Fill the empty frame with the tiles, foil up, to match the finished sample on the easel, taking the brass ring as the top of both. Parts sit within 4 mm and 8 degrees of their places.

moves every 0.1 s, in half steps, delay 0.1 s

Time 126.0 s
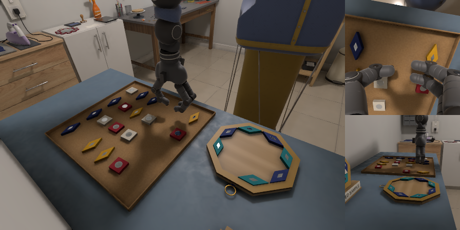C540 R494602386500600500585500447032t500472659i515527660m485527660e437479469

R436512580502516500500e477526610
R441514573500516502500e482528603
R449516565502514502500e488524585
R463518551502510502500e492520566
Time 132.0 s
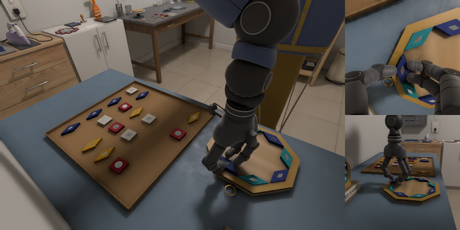C540 R532607326500600500585500552020t500477659i515519659m485520661e474476407

R502504500
R502502500
R500500500
hold
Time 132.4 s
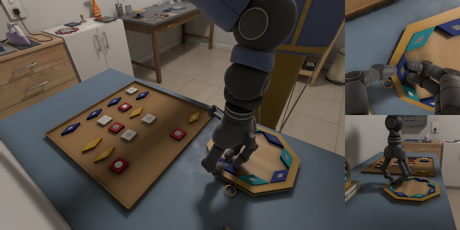C540 R531609326500600500585500552020t500477659i515519659m485520661e473477407

hold
hold
Rt500502499i500499500m500498499
Rt500501500i500499500m500499500
Rt500498500i500502500m500502500
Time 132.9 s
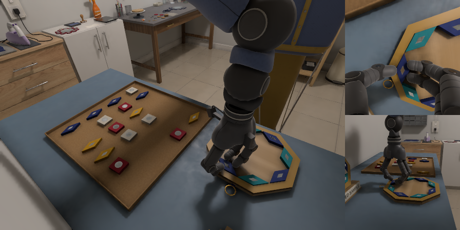C540 R531609326500600500585500552020t500477659i515519660m485520661e473477407

Rt500497500i500503500m500503500
Rt500495500i500505500m500505500
Rt500490501i500512500m500511500
hold
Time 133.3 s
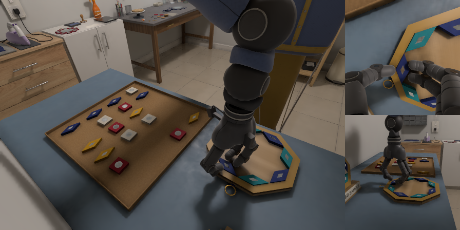C540 R531609326500600500585500552028t500473659i515523660m485524661e473477407

Rt500495500m500506499
Rt500499499
hold
R502494500
R502490500
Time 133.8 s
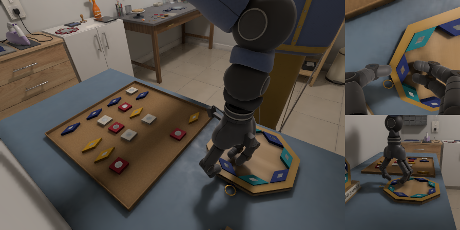C540 R531609326500600500585500552043t500466659i515532660m485532660e473477407

R500482502
R497474505502504502500
R491470512502512502500
R486474517500518500500
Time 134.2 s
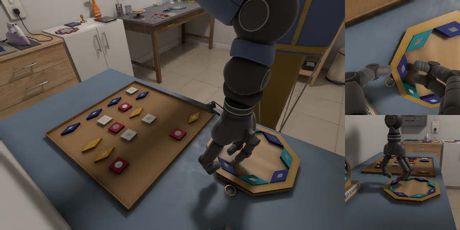C540 R530605326500600500586500550043t500466659i515532660m485532660e473476407

R478480526500526500500
R473486533500532500500e471500533
R470490537500534500500
R470492537500536500500
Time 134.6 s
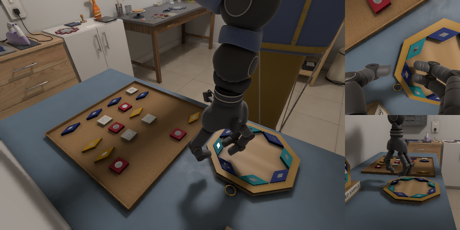C540 R525602332500600500595500532043t500466659i515532660m485532660e468474413

R470494537500536500500
R470498537500536500500
R469500538502536500500
R469500538502536500500e472510535
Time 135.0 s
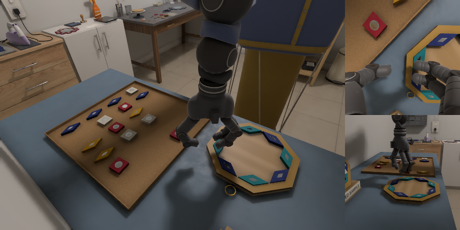C540 R518601340500600500600500506043t500466659i515532660m485532660e461476422

R468500536500536500500e471508539
R470502537500536500500
R470504537500536500500
R470506537500534500500
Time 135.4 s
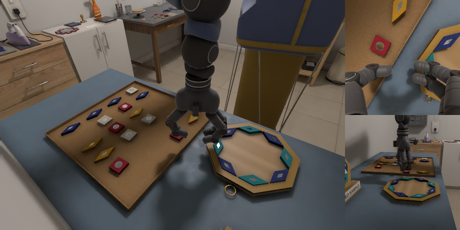C540 R512602347500600500599500483043t500466659i515532660m485532660e455477430

R468508536500536500500
R468510536502536500500
R472512535502532500500
R475514531500528502500e481512533
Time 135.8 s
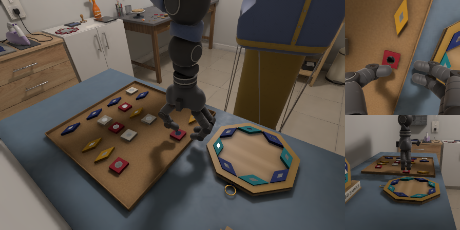C540 R504605355500600500590500455043t500466659i515532660m485532660e449481439

R480516524500524502500
R488516518500518500500
R494518511500510500500
R497514505500504500500
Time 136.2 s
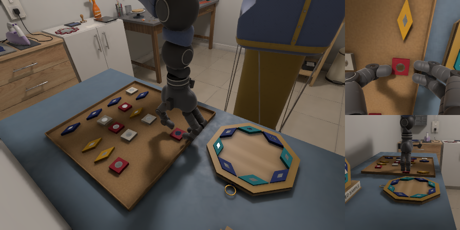C540 R500609360500600500581500442043t500466659i515532660m485532660e446483444

R500508502
R502504502
R502502502
hold
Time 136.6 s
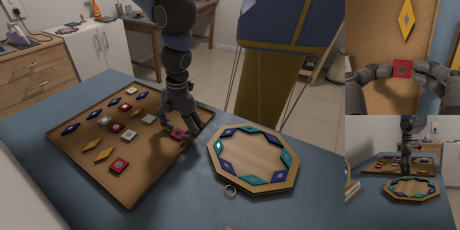C540 R499611360500600500581500441043t500466659i515532660m485532660e445485444

hold
R504498501
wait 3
Rt500507500i500495500m500495500
hold
Rm500495500
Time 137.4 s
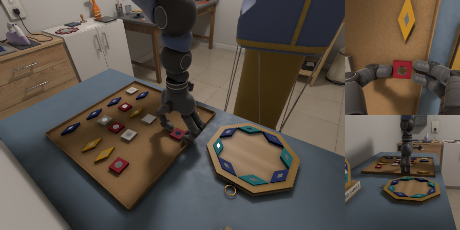C540 R499611360500600500581500441043t500466659i515532660m485532660e445486444

Rt500500499i500499500m500499500
R502498500t500501498i500499499m500499499
Rt500502498i500498499m500498499
R502494500t500503499
